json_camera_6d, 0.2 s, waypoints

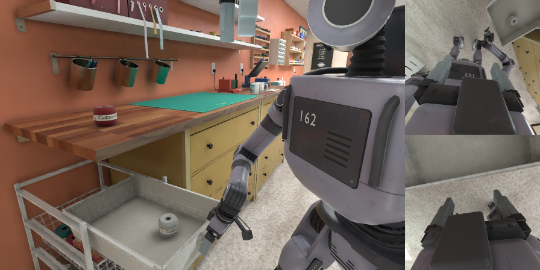R 31 355 783, -32 84 45, 54 -23 81, 94. L 64 -195 445, 1 96 28, -22 -27 94, 94. Camera 1225, -1 -96 -28
{"right": {"position": [0.031, 0.355, 0.783], "rotation": [-0.781, -0.498, 0.376, 0.538, -0.234, 0.810], "gripper": 0.094}, "left": {"position": [0.064, -0.195, 0.445], "rotation": [-0.976, 0.066, -0.206, -0.216, -0.270, 0.938], "gripper": 0.094}}

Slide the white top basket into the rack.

{"right": {"position": [0.013, 0.357, 0.797], "rotation": [-0.782, -0.496, 0.377, 0.538, -0.232, 0.811], "gripper": 0.094}, "left": {"position": [0.064, -0.195, 0.445], "rotation": [-0.976, 0.066, -0.206, -0.216, -0.271, 0.938], "gripper": 0.094}}
